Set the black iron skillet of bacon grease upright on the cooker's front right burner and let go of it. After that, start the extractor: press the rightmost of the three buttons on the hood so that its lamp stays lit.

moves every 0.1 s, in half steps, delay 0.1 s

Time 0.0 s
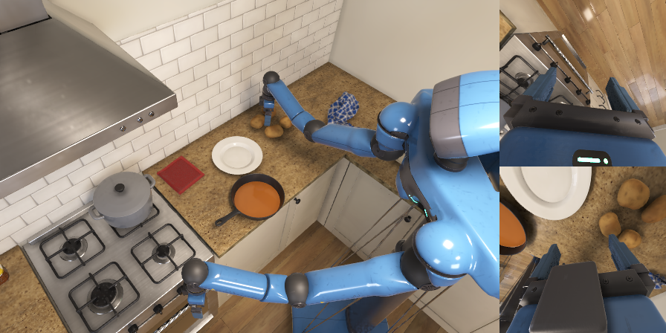C551 R535802576500600500504500600094e581760513 L473800348500600500497500400094e549764346

hold
R498490504501500502500 L500494507501496509500
R493476511504500502500 L502486520502490524500
R486456520507500505500 L506472543510482541500
R481438527509500508500 L510456566518472554500
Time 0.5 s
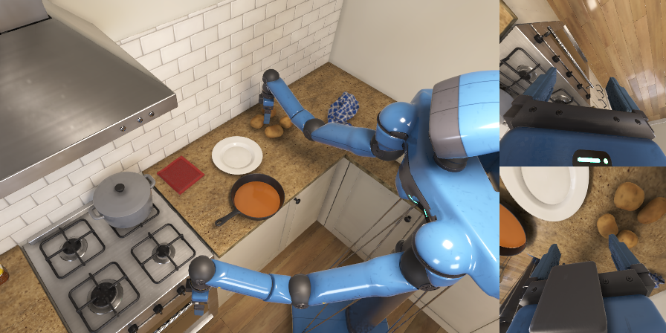C551 R533799578499600502504498600094e581759514 L473798351487599501502502400094e552769347

R480426530510500510500 L515444582525466555500
R480424530511500507500 L519438588533466550500
R479426528511500507500 L521438592542468540500
R478426526512500509500 L519438593547470533500
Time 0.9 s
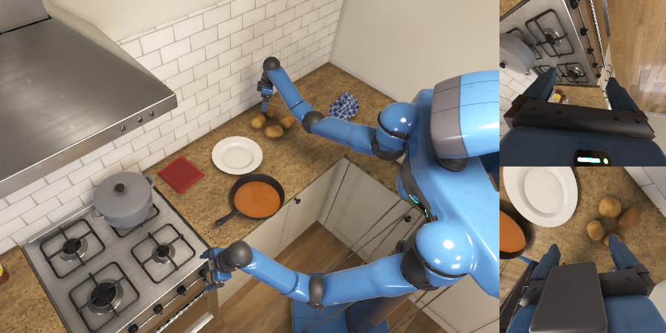C551 R529783584493599510504490599094e578752517 L476785369449585513521528406094e567783351

R480424525512500509500 L519438593550474527500
R482422522511500507500 L524438593552476523500
R484420521511500507500 L525438592556480516500
R486420520512500509500 L528438592558484513500
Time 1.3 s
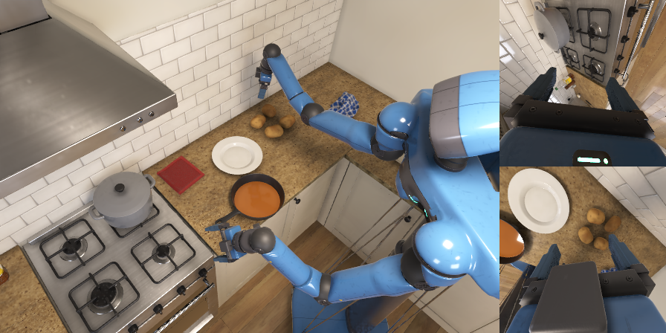C551 R525766590487597519505482598094e576743520 L481772390430565530530565430094e577789356

R488420519512500509500 L530438591560486507500
R488420516510500510500 L530436591561490502500
R488420516509500508500 L528436592563494498500
R489420513511500507500 L527438591564496495500
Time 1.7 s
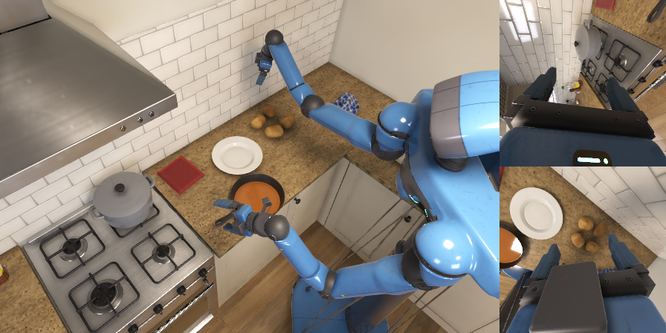C551 R522748594480594527506474596094e575735522 L488758410424544548532589469094e582791360

R490418510512500509500 L530438591564498491500
R492418509512500509500 L531438590564500486500
R496418509511500507500 L532438588562504483500
R497422506509500508500 L532442583558506480500
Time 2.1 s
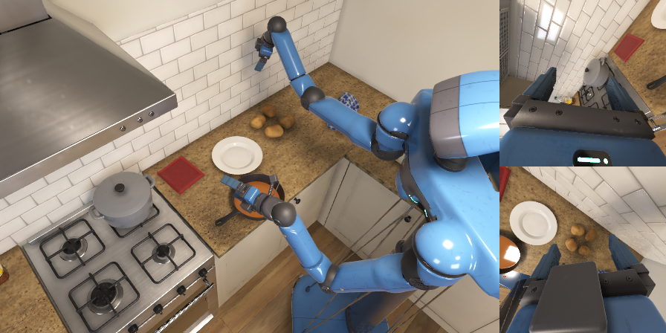C551 R520728597474589536508465593094e573724524 L495742433427521565543588519094e583790367

R498438504508500507500 L525454567546506483500
R498460504506500503500 L516470544531506489500
R498480501504500502500 L508484521518504494500
R499492498 L503494505
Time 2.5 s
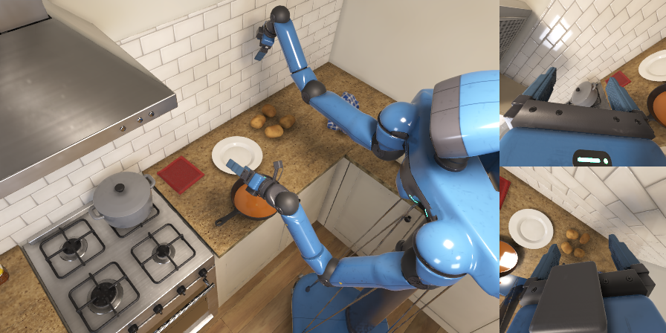C551 R519718597471587540510461591094e573719524 L500735443431511572552577538094e583789371

L500498500
hold
hold
R501502502 L502502499
R500508500e500506500 L502506499e500506500
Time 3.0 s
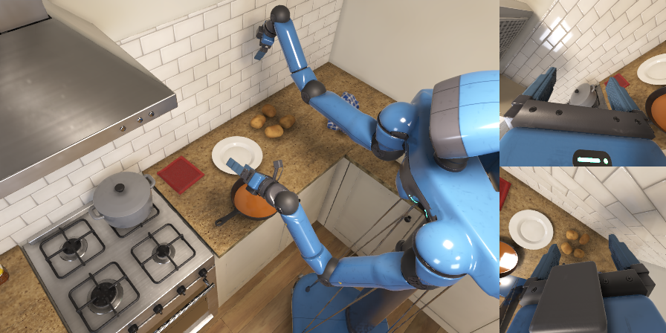C551 R519718597470586541510460591094e573719524 L500735444432510572552576539094e584789371

R502514499e500514500 L499512498e498514501
R500520500e500520500 L499520498e498520501
R500526500e500524500 L500526500e498526501
R500532500e500532500 L500532500e498534501
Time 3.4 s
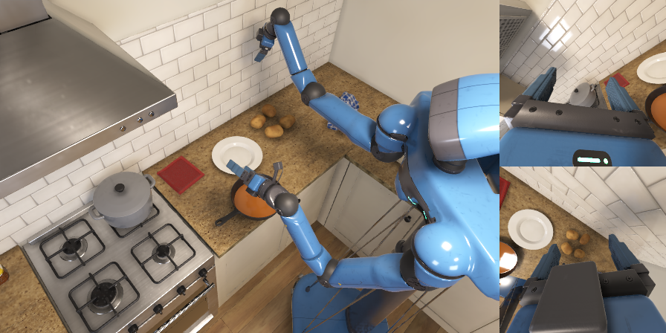C551 R519721597470586541510460591094e573722524 L500738443432510572552576538094e583792371

R502538499e500538500 L500538500e498540501
R502542499e500544500 L500544500e500542500
R500548500e500548500 L502550499e503544498
R500552500e500550500 L502552499e505546497
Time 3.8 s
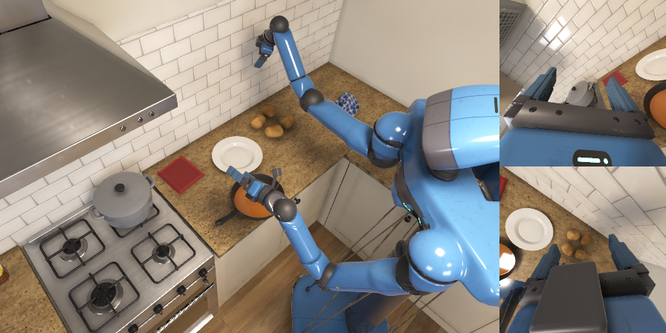C551 R519730597470586541510460591094e573731524 L499747443432510572552576538094e584800371

R500548500e500548500 L500548500e503544498
R500540500e500540500 L500542500e500540500
R502538499e500538500 L502538499e498540501
R501538497e500540500 L502540499e498540501
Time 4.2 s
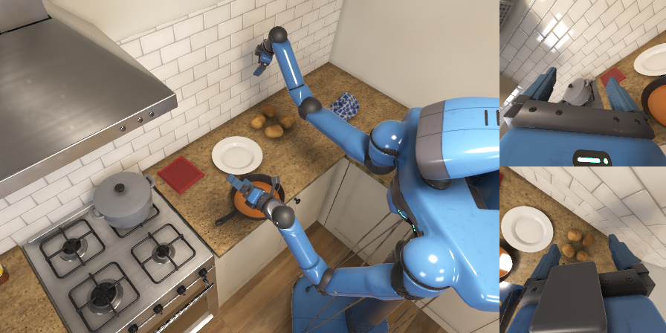C551 R519740597470586541510460591094e573741524 L499757444432510572552576538094e584810370

R502540499e500540500 L500540500e500540500
R500538500e500538500 L500538500e498538501
R500540500e500538500 L502540499e500540500
R500538500e500538500 L502540499e498540501
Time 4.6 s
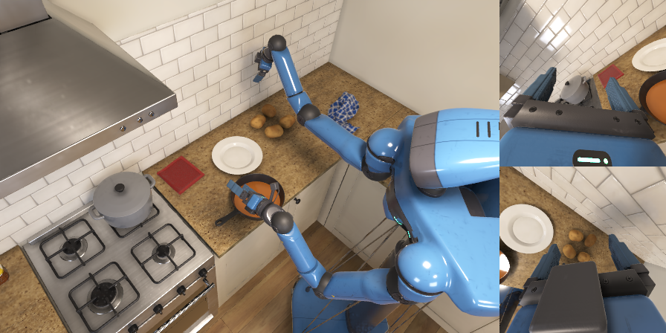C551 R519749597470586541510460591094e573750524 L500766444432510572552576538094e584819370

R502540499e500540500 L500540500e498542501
R502538499e500540500 L499538498e498540501
R500538500e500538500 L499538498e498540501
R500540500e500540500 L502542499e500540500
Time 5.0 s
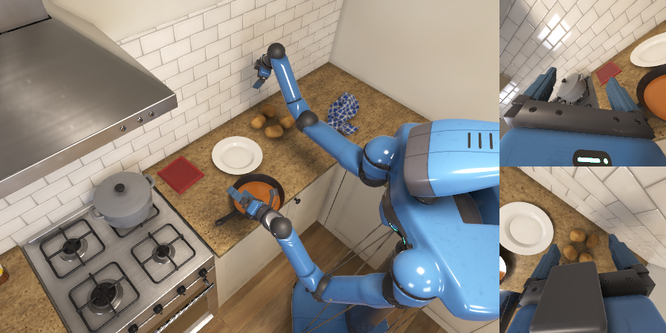C551 R519758597470586541510460591094e573759524 L500775443432510572552576538094e584828370

R502542499e500542500 L502542499e500540500
R502540499e500540500 L500538500e498540501
R500540500e500540500 L500540500e498540501
R500540500e500540500 L500542500e500540500
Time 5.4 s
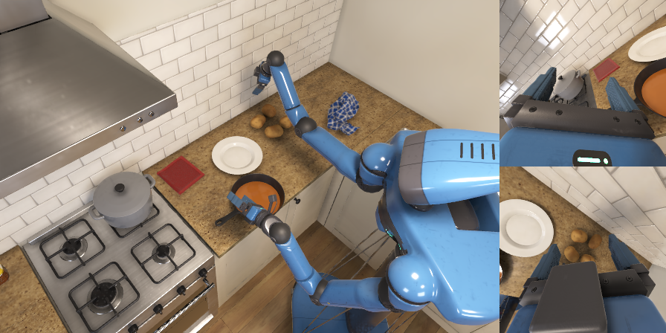C551 R519768597470586541510460591094e573768524 L500784443432510572552576538094e584837370

R499538498e500540500 L500540500e500540500
R501540497e500540500 L502540499e500540500
R502540499e500540500 L502540499e500540500
R500540500e500540500 L500540500e500540500
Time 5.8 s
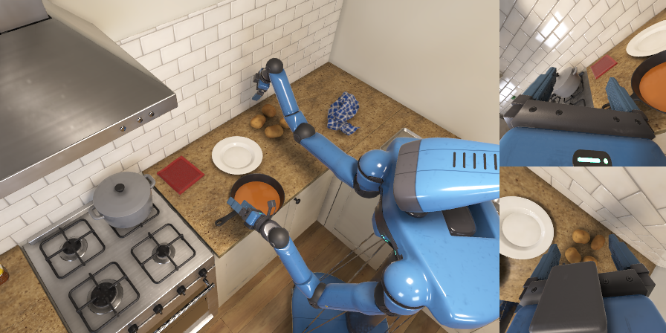C551 R519777597470586541510460591094e573777524 L500794443432510572552576538094e584846370

R500538500e500538500 L500538500e498538501
R500540500e500540500 L500540500e500540500
R502538499e500538500 L502538499e498538501
R502538499e500538500 L502538499e498538501
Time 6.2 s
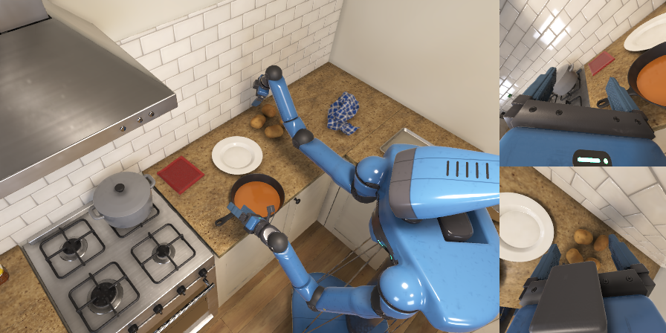C551 R519786597470586541510460591094e573786524 L499802443432510572552576538094e584855370

R500536500e500536500 L500536500e498538501
R500540500e500538500 L500540500e500540500
R500538500e500538500 L500538500e498540501
R502540499e500540500 L500540500e500540500
